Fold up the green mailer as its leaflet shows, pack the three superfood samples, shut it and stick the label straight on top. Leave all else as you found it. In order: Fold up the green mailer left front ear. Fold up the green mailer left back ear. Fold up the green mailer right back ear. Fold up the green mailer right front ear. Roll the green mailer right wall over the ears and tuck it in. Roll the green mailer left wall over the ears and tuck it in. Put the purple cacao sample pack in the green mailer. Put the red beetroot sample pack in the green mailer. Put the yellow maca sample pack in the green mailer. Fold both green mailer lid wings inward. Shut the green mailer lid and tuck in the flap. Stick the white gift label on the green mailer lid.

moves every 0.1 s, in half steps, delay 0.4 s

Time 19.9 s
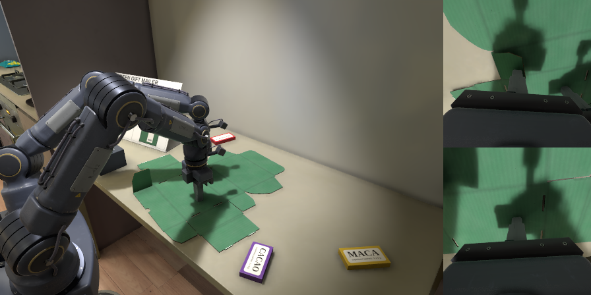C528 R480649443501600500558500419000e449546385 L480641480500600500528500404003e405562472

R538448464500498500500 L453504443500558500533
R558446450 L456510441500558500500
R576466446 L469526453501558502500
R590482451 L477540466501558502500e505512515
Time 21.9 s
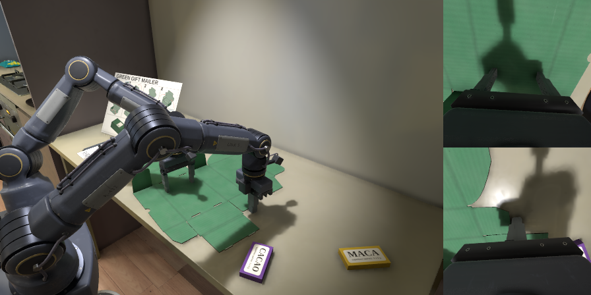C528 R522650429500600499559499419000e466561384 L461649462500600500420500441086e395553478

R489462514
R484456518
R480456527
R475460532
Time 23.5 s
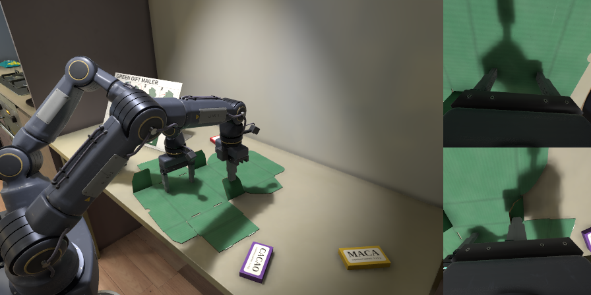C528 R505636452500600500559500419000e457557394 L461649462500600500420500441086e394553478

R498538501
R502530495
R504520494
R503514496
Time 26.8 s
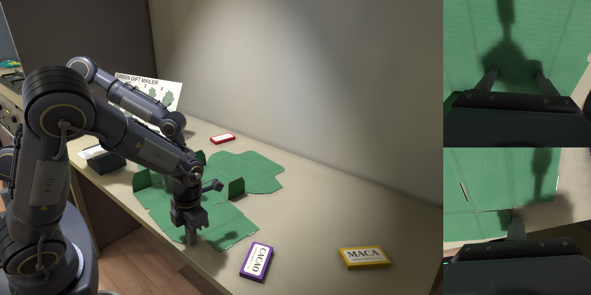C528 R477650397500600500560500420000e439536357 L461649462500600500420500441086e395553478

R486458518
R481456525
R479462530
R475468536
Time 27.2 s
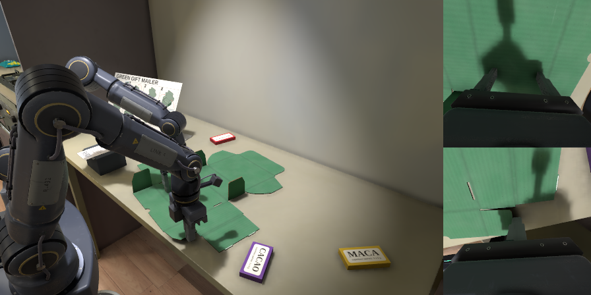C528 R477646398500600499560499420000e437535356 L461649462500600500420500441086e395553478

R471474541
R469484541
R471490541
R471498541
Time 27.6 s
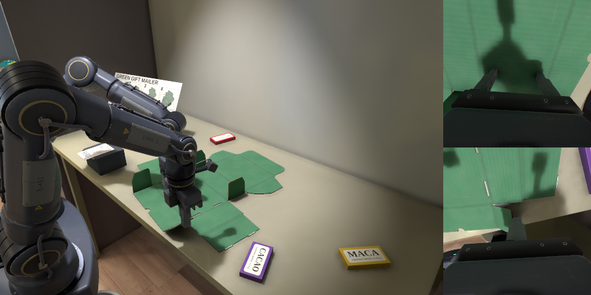C528 R474637402500600499560499420000e433533353 L461649462500600500420500441086e395553478

R471506542
R472514540
R473520537
R474524534
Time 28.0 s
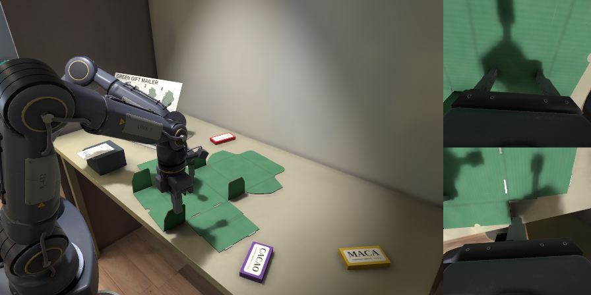C528 R468633410500600500560500420000e431533355 L461649462500600500420500441086e395553478

R476528534
R484534523
R490540511
R498538501e521510517
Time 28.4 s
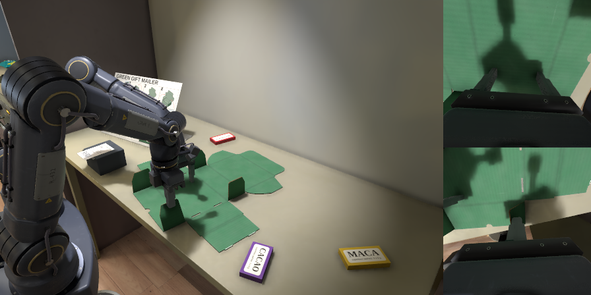C528 R461636420500600500560499420000e434534363 L461649462500600500420500441086e395553478

R503530496
R503522496
R501514497
hold
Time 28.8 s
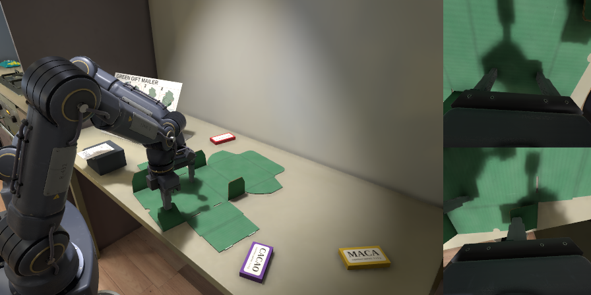C528 R458643424500600500560500420000e436535368 L461649462500600500420500441086e395553478

hold
R512484503
R527460509
R555448514
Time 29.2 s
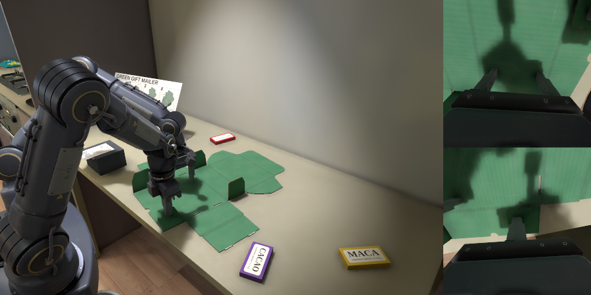C528 R458647424500600500560500420000e439536369 L461649462500600500420500441086e395553478

R579452513
R594466502
R597480489
R591490463
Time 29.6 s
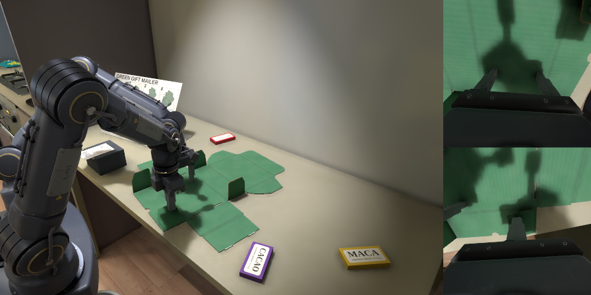C528 R464640426500600500560500420000e439536367 L461649462500600500420500441086e395553478

R583496441
R577500425
R569504421
R563504419
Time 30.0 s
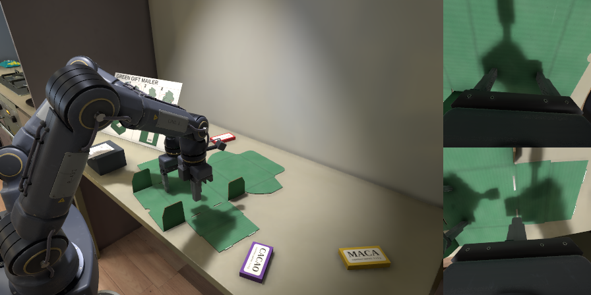C528 R485635423500600500560500420000e444539367 L461649462500600500420500441086e395553478

R563506419
R560522427
R550542438
R529550464
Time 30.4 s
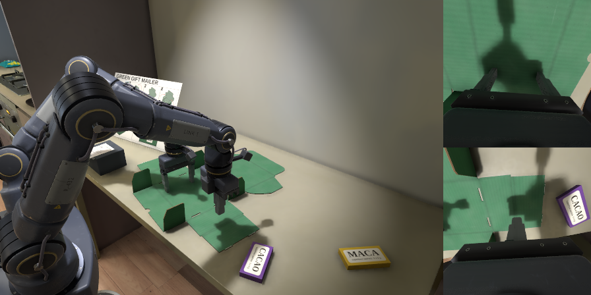C528 R499635408500600500560500420000e447540363 L461649462500600500420500441086e395553478

R512550488
R500528500
R498508501
hold
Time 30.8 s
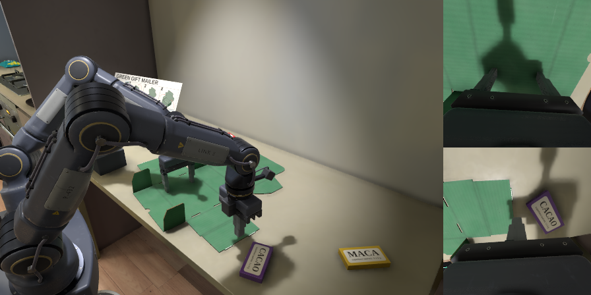C528 R511642393500600500560500420000e451544359 L461649462500600500420500441086e395553478

hold
R498500501
hold
R498506501
R499514503
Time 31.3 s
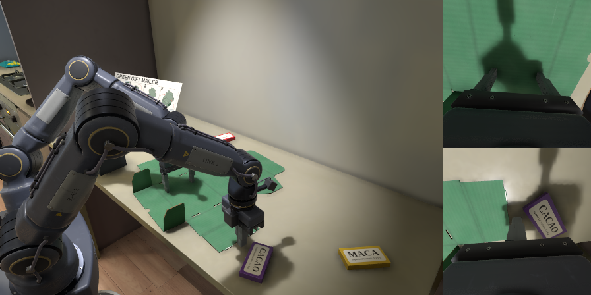C528 R511647392500600500560500420000e454546360 L461649462500600500420500441086e395553478

R499518503
R495514504
R493506508
R491504513
R491498513
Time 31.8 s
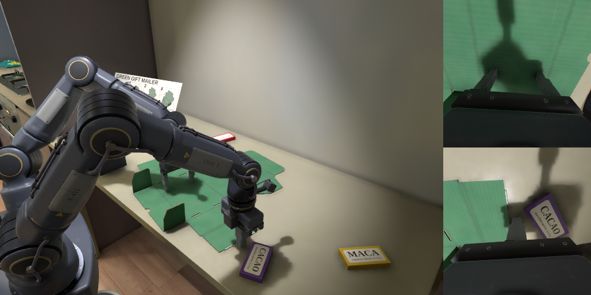C528 R511649393500600500560500420000e455546360 L461649462500600500420500441086e395553478

R492492511
R498480505
R494468507
R491460513
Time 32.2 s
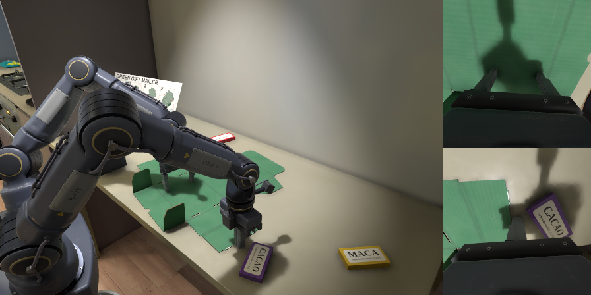C528 R510650394500600500560500420000e455547361 L461649462500600500420500441086e395553478

R487456519
R482456526
R474458534
R484478523
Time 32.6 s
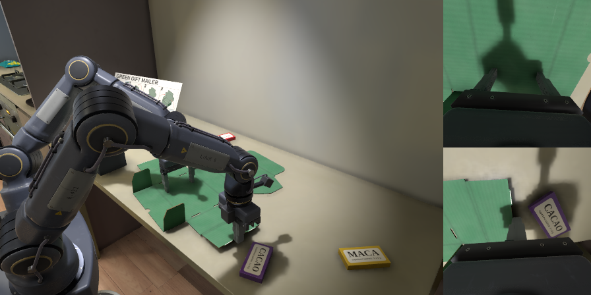C528 R509645395500600499560499420000e453545361 L461649462500600500420500441086e395553478

R506514493
R522542472
R525550468
R518546478507500506500
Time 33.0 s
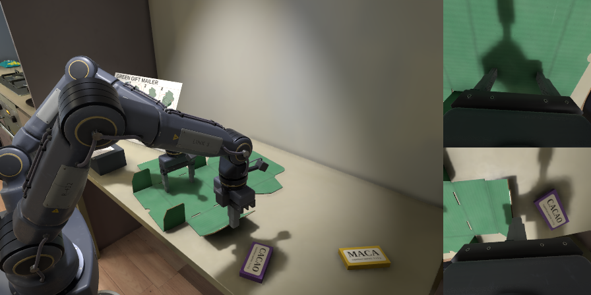C528 R506636399501600499560499420000e449542360 L461649462500600500420500441086e395553478

R507538492520500515500
R497526504524500517500
R490512511520500515500
R486494518516500510500
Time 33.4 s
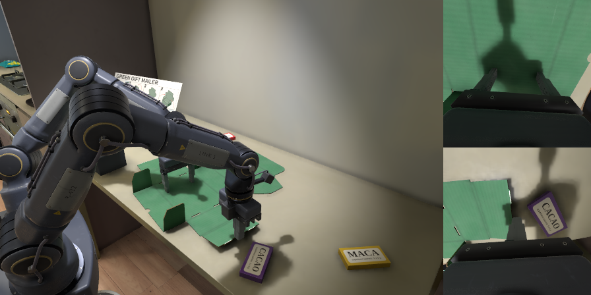C528 R511645394498600502560502420000e454546360 L461649462500600500420500441086e394553478

R487474515513500509500
R487464515514500511500
R482466522515500513500
R475474532517500512500
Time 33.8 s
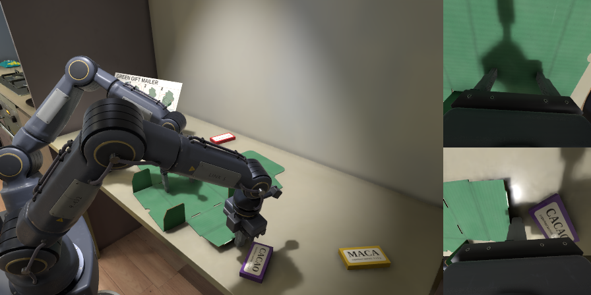C528 R509648395487598517558521422000e458549355 L461649462500600500420500441086e394553478

R466484545520500515500
R466504545518500514500
R472530535513500509500
R476524529507498506500
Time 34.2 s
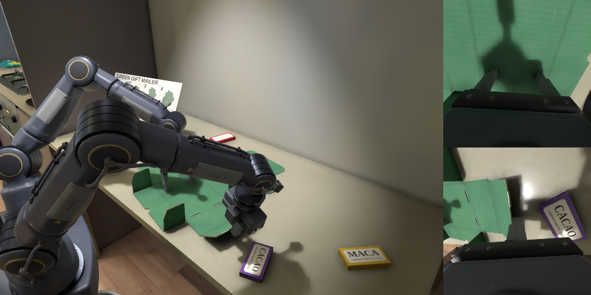C528 R507642399480594527556533424000e457549353 L461649462500600500420500441086e395553478

R471498536
R465474543
R461458548
R467452542501500502500
